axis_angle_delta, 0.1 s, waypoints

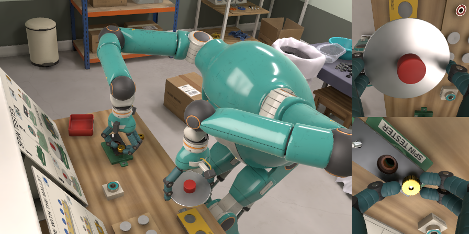R 485 -31 42, 1 0 -100, -69 73 -1, 24, tips 0 -21 129, 12 20 131, -12 20 131. L 414 273 127, 0 0 -100, 100 0 0, 93, tips 0 58 146, 12 -53 147, -12 -51 147. Base. Camera 804 803 797, -43 -70 -56, -88 46 10

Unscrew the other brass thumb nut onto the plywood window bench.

right position: 0.0 0.0 0.1; rotation: 0.01 0.00 -1.00 42.9; gripper: 2.4; thumb: 0.0 0.0 0.0; index: 0.0 0.0 0.0; middle: 0.0 -0.1 0.0
left position: 0.0 -0.1 0.2; rotation: 0.02 -0.16 -0.99 0.4; gripper: 7.9; thumb: 0.0 -1.6 0.1; index: 0.0 1.4 0.1; middle: 0.0 0.7 0.0
base: 0.0 0.0 0.0
